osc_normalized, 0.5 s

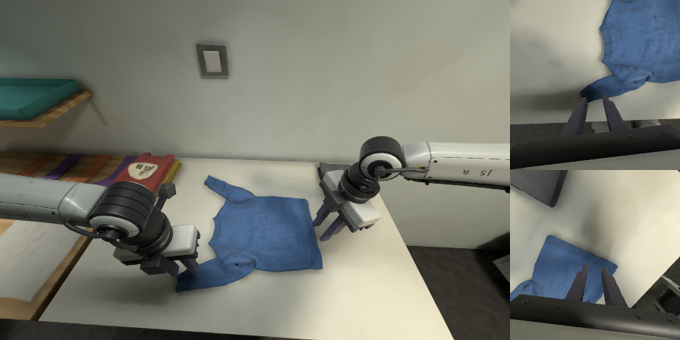R 396 -162 92, -2 14 -99, -94 -34 -3, 31. L 283 176 86, 0 -5 -100, 14 -99 5, 36. Base. Head 3 46. Camera 151 4 566, 70 3 -72, 5 -100 0

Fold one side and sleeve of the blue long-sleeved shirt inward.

[-0.288, 0.024, -0.206, 0.161, 0.058, -0.384, 0.56, -0.055, 0.143, -0.218, 0.056, 0.001, 0.165, 0.44, 0.000, 0.000, 0.000, 0.000, 0.000]
